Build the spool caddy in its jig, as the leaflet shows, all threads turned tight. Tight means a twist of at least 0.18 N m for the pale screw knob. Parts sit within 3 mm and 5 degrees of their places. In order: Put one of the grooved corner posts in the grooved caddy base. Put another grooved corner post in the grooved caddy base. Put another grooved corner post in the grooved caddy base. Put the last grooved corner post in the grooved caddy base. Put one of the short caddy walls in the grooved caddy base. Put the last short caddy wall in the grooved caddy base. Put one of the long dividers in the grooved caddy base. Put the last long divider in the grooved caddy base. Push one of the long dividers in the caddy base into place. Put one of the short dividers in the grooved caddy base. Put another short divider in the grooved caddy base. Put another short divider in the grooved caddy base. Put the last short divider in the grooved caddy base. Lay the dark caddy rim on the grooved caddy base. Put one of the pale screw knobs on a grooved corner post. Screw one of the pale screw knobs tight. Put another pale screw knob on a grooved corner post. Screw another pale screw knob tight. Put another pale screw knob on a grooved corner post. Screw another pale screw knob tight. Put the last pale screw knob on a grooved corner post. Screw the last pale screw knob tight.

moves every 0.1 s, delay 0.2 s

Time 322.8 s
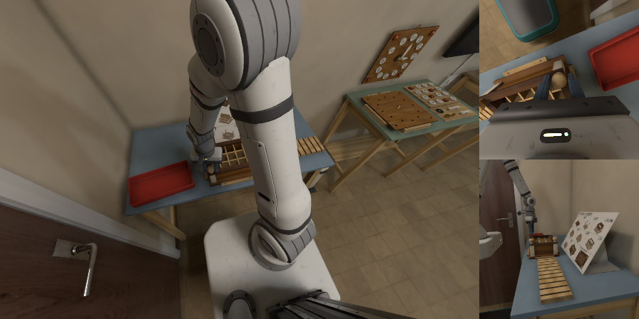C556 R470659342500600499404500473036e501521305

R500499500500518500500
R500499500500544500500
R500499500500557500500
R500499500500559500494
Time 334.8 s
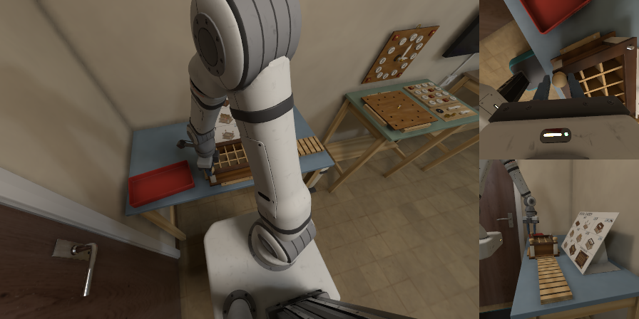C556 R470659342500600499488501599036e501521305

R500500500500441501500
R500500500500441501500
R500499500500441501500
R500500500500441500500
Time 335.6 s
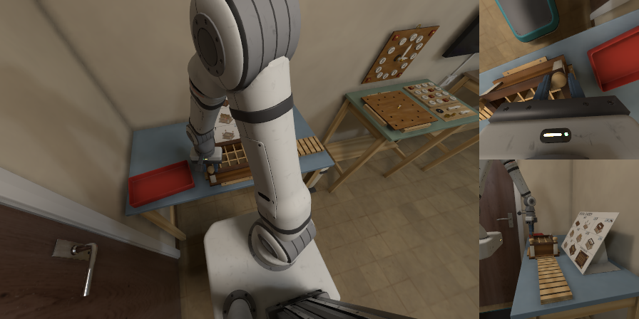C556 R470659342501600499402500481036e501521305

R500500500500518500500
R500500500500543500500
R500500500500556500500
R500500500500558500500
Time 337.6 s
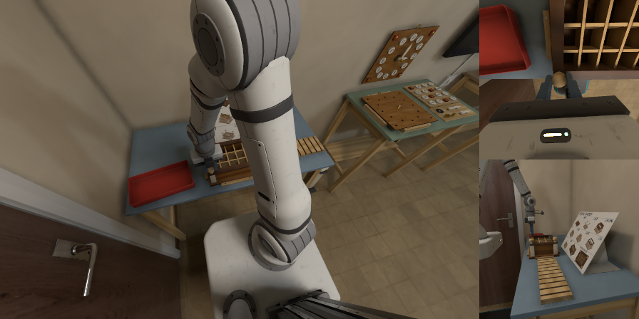C556 R470659342500600499600500503029e501521305

R500499500500558499500
R500499500500558499500
R500499500500553499500
R500499500500547500500
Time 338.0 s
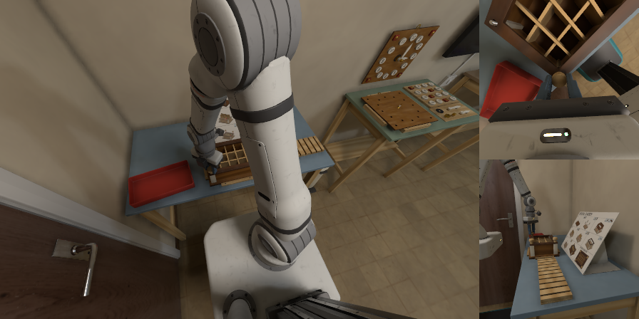C556 R470659342500600499571499429029e501521305

R500499500500540500500
R500499500500535500500
R500499500500528500500
R500500500500522500500
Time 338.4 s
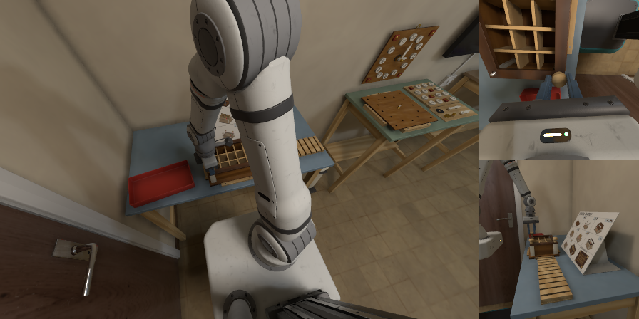C556 R470659342500600499521499402029e501521305

R500500500500516500500
R500500500500512500500
R500500500500508500500
R500500500500505500500
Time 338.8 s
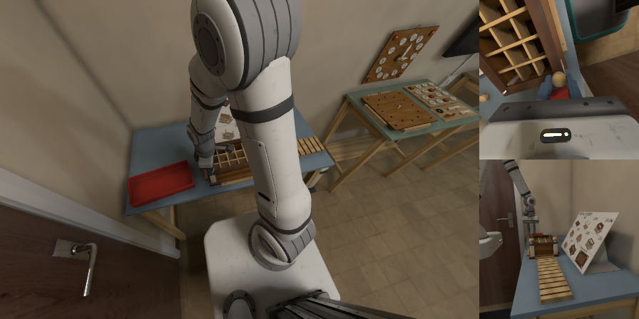C556 R470659342500600499498499400029e501521305

R500500500500503500500
hold
hold
hold
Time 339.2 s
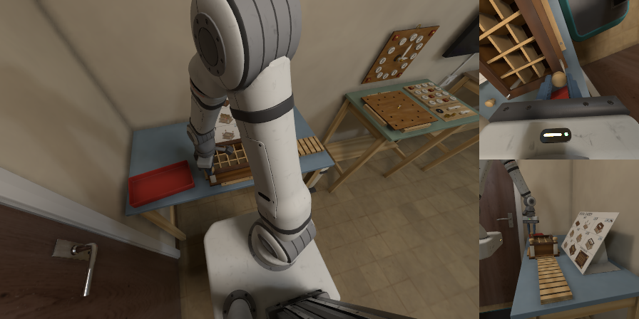C556 R470659342500600499492499400029e501521305

hold
hold
hold
R500501500
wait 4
R500501500500505499500
R500501500500513499500
R500501500500519500500
R501501500500520500500
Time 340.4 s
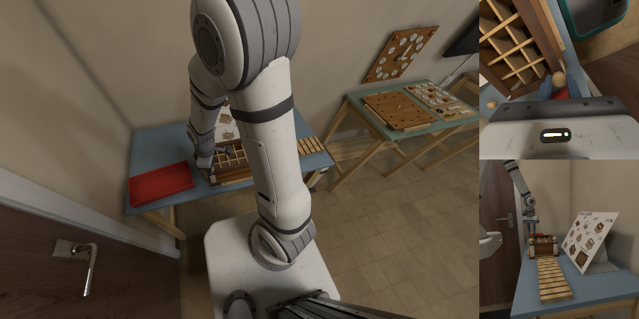C556 R470659342501600499481499402029e501521305

R501501500500518500500
R500500500500514500500
R500500500500510500500
R500500500500507500500
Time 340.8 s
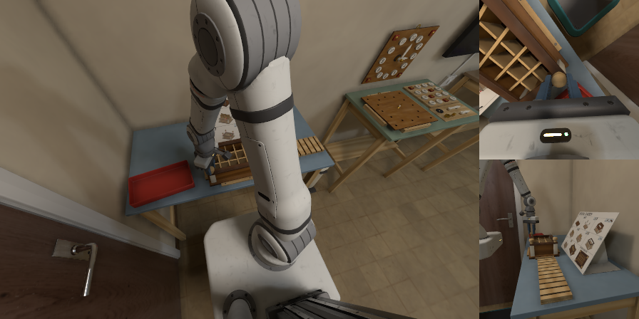C556 R470659342500600499462499407029e501521305

R500500500500504500500
hold
hold
R500500500500501500518
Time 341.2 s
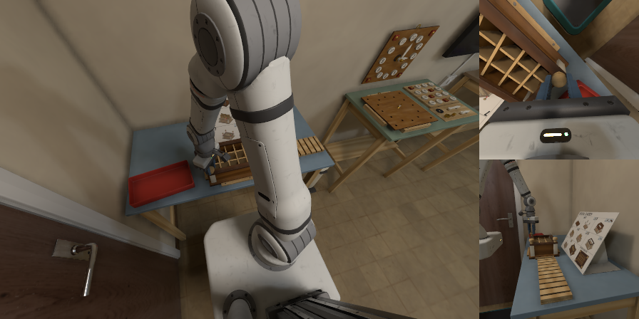C556 R470659342500600499457499410029e501521305

hold
hold
hold
hold
hold
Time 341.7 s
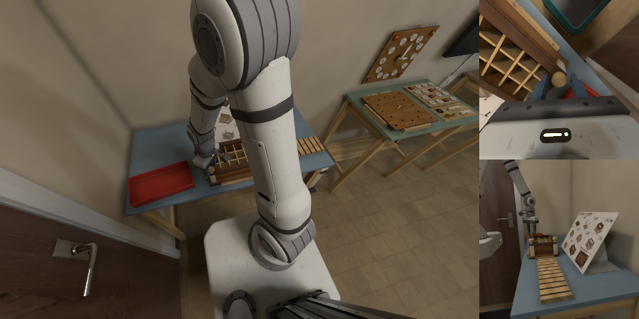C556 R470659342500600499456499410047e501521305

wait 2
R500500500500480500500
R500500500500461500500
R500500500500451500500
R500500500500450500500
R500500500500450500500
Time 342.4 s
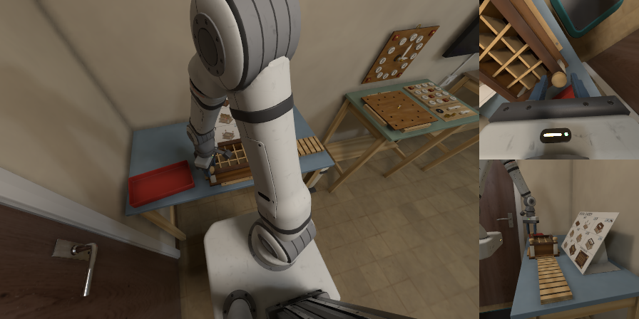C556 R470659342500600499489499401047e501521305

R500500500500450501500
R500500500500450501500
R500500500500449500500
R500500500500449500500
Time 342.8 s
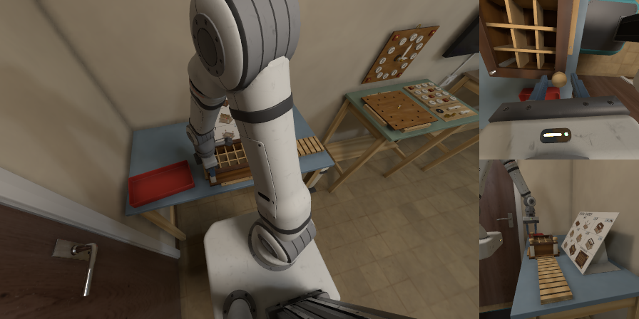C556 R470659342500600499562500422047e501521305

R500500500500450500500
R500500500500450500500
R500498500500453500500
R500491499500469500500
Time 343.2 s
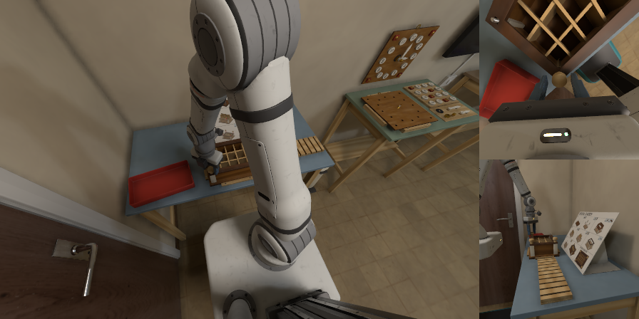C556 R470659342500600500596500472047e501521305

R500482500
R500475500500498500500
R500474502500499500500
R497482508500497500500
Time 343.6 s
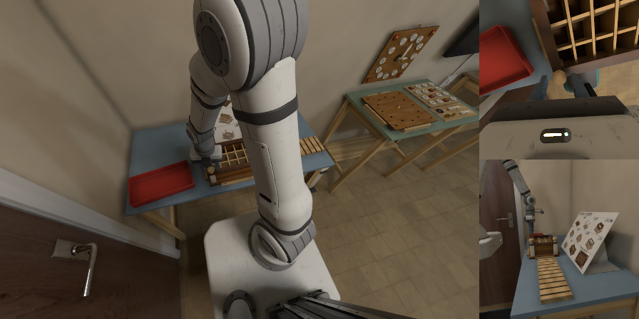C556 R470653342500600500600500508047e505519301

R494491515500495500500
R490502526500491500500
R487508536500487500500
R484512544500484500500
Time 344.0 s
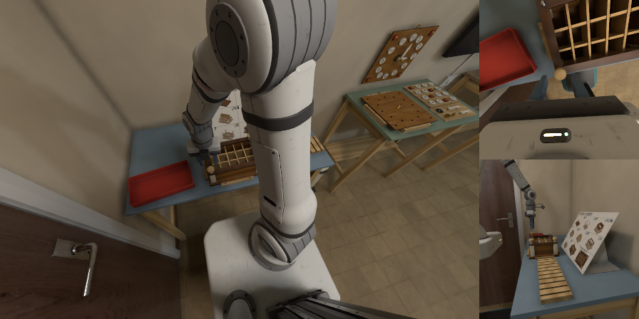C556 R468648346500600500599500513047e505519301

R481513548500482500500
R480513550500481500500
R481513550501481500500
R481513550501481500500
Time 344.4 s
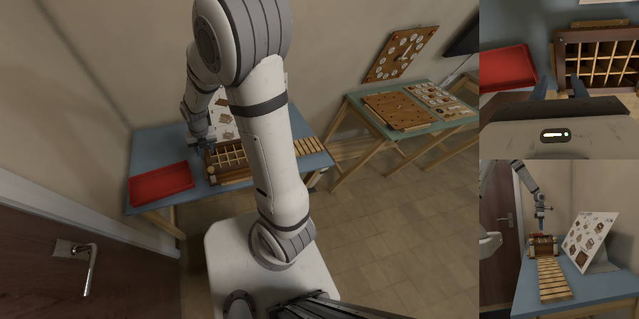C556 R461654367500600499592500539047e498527316

R481513550501481500500
R480513550500481500500
R481513550500481500500
R481513550501481501500
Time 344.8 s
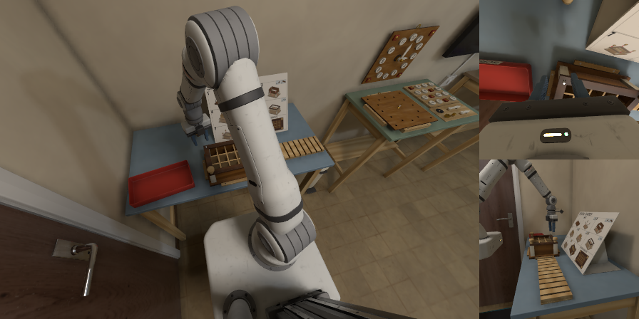C556 R454659384501600499580500559047e491539330

R481513549501482501500
R483512544501484500500
R486511538501486500500
R490511527501489500500
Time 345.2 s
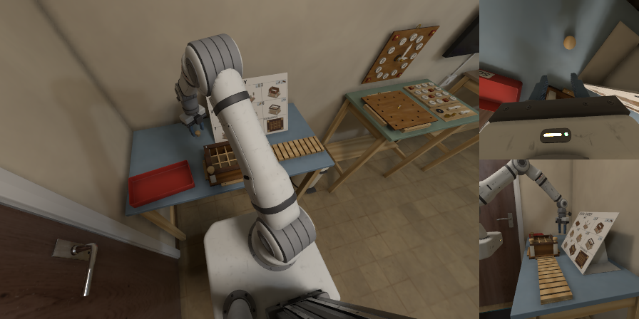C556 R445665406501600499560500580047e486553342

R493513518500493500500
R496516509
R499517503
R500513500
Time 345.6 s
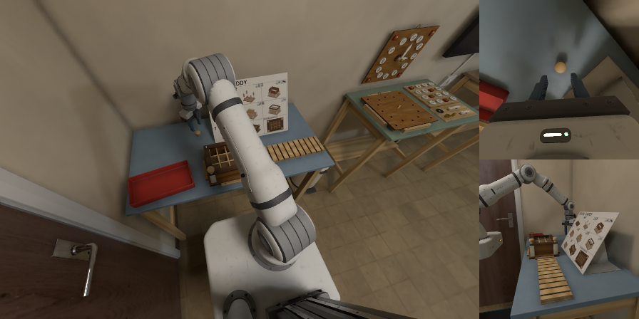C556 R442669415501600499551500586047e483563348

R500508499
hold
hold
hold
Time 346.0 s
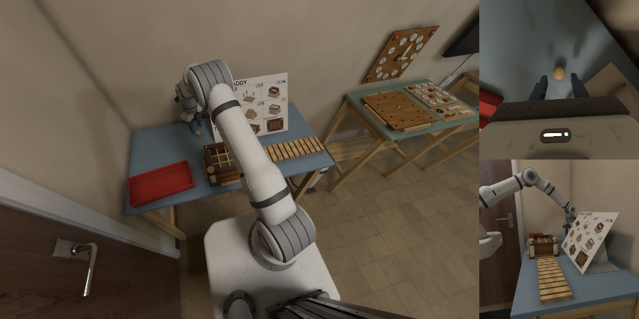C556 R442674415501600499551500586047e482565349

hold
hold
R501505500500499500500
R501510500
R500516499
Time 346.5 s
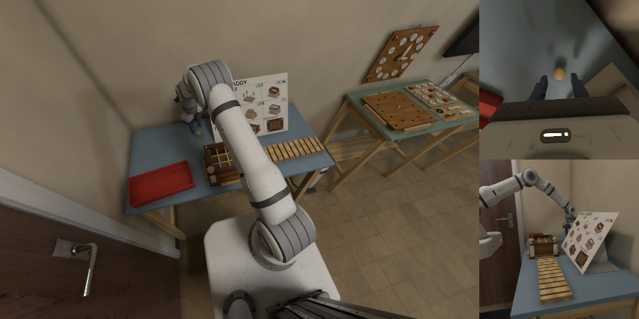C556 R442675415501600499550500586047e482565349

R500518500
R500517499
R500512500
R500506500
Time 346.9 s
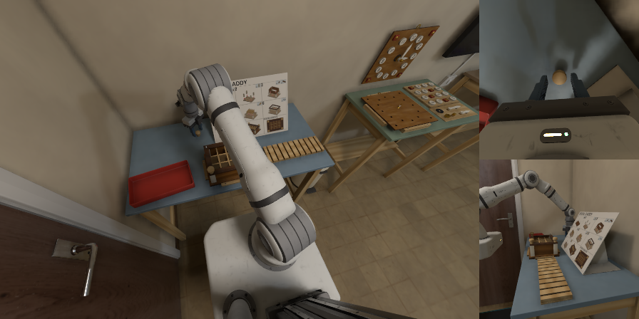C556 R442682415501600499550500586047e481569351

R500502500
hold
R500500500500500500460
R500500500500500500460
R500500500500500500460
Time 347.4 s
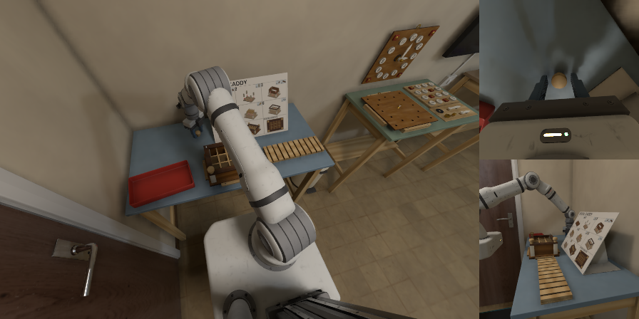C556 R442683415501600499550500586047e481570351

R500499499500500500461
hold
hold
hold
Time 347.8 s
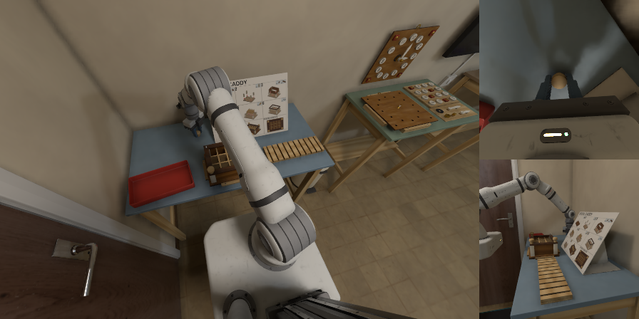C556 R442683415501600499550500586029e481570351

hold
R500491500
R501481500
R501471498501499500500
R503468494500498500500
R506470487500495500500
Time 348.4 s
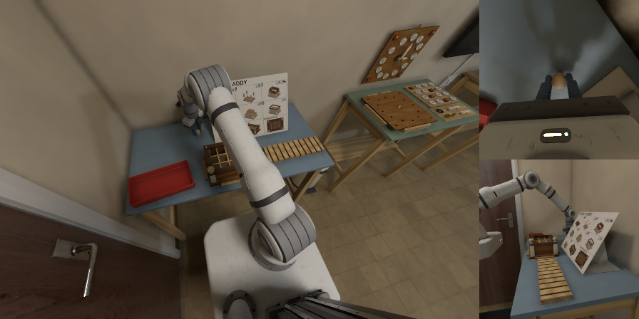C556 R442677415501600500550500587029e482565349

R511476478500492500500
R516478468500487500500
R519477459499484500500
R522476455499482500500
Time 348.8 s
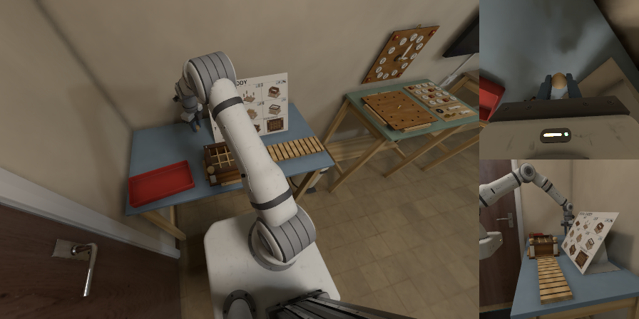C556 R446666406500600500540500592029e486553342

R523476453499482500500
R522477453500482500500
R521478456500483500500
R517482464499486499500
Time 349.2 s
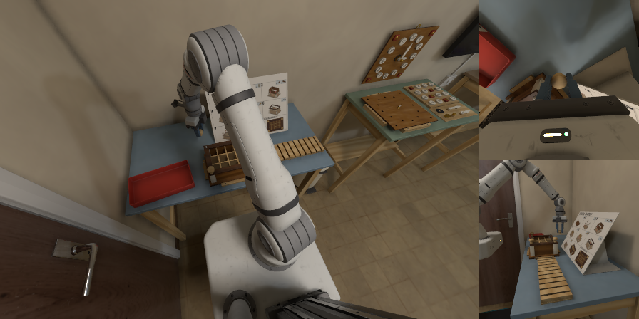C556 R454658390500600500519500598029e493537329

R513488474499490499500
R507498485499494500500
R503506493500497500500
R501509498
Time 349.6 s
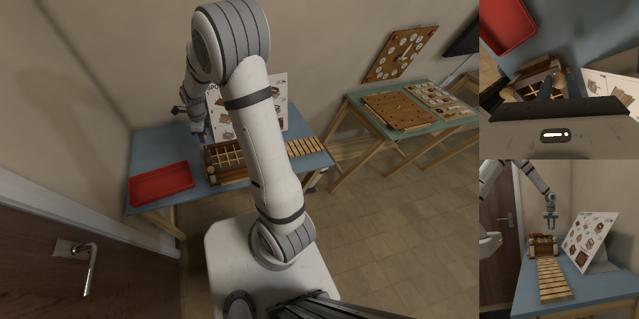C556 R460651377500600500501500600029e498529320

R500507500
R500503500
hold
hold
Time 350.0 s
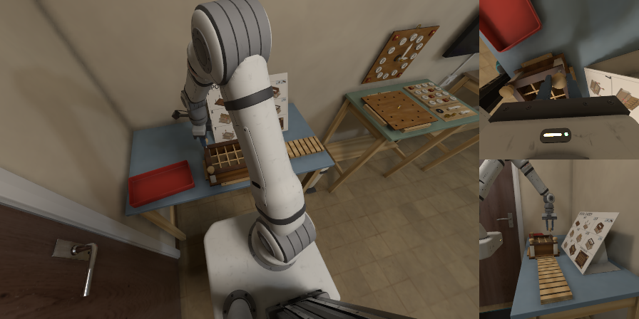C556 R461654376501600500500500600029e497530321

R500501500
R500503500
R501505500
R500506500
R500506500
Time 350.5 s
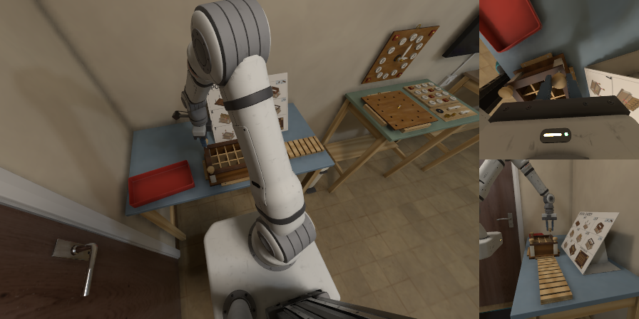C556 R461655376500600500500500600029e497531322

R500506499
R500506499
R500506500
R500506500
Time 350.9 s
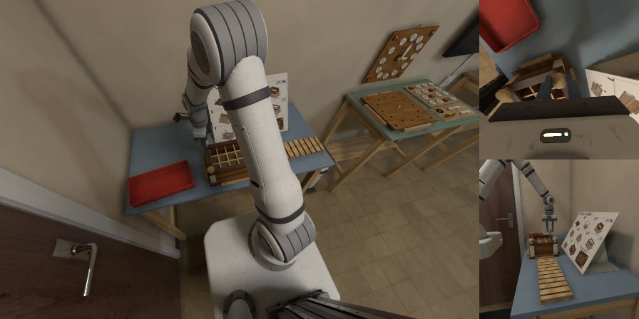C556 R461658376501600500500500600029e496532323

R500505500
R501503500
R500500500
hold
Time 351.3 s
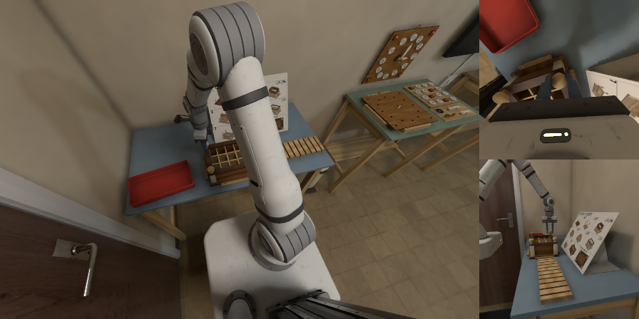C556 R461660376500600500500500600029e495532324

hold
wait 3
R500500500500508500500
R500500500500518500500
R500500500500533500500
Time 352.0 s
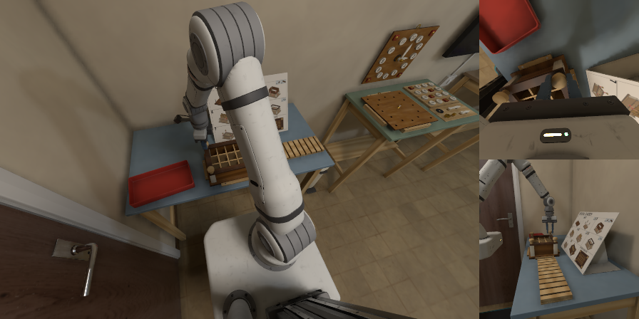C556 R461660376501600500503500600029e495532324

R500500500500545500500
R500500500500552500500
R500500500500553500500
R500500500500553500500
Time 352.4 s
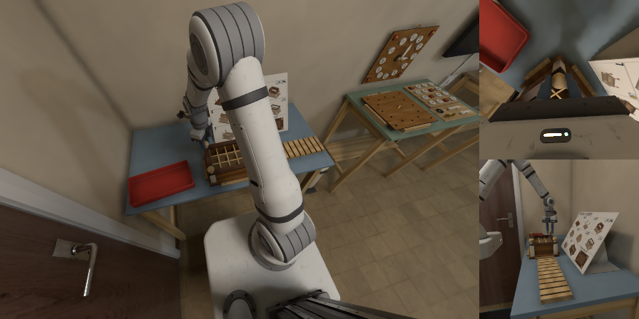C556 R461660376501600500556500583029e495532324

R500500500501554500500
R500500500501554500500
R500499500500554500500
R500499500500554500500
